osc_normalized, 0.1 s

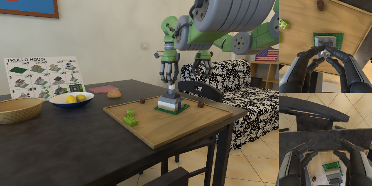R 477 -338 152, 0 0 -100, -100 2 0, 45, tips 18 -31 147, 18 30 147, -18 30 147, -18 -30 146. L 441 -27 155, 0 0 -100, 25 -97 0, 2, tips 19 8 147, 18 -10 147, -18 -10 147, -18 10 147. Base. Camera -137 540 303, 80 -54 -26, -56 -83 -1

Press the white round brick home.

[0.000, 0.000, 0.000, 0.000, 0.000, 0.000, 0.29, 0.000, 0.000, 0.000, 0.000, 0.000, 0.000, 0.000, 0.000, 0.000, 0.000, 0.000, 0.000, 0.000, 0.000, 0.000, 0.000, 0.000, 0.000, 0.99, 0.000, 0.000, 0.000, 0.000, 0.000, 0.000, 0.000, 0.000, 0.000, 0.000, 0.000, 0.000, 0.000, 0.000, 0.000]
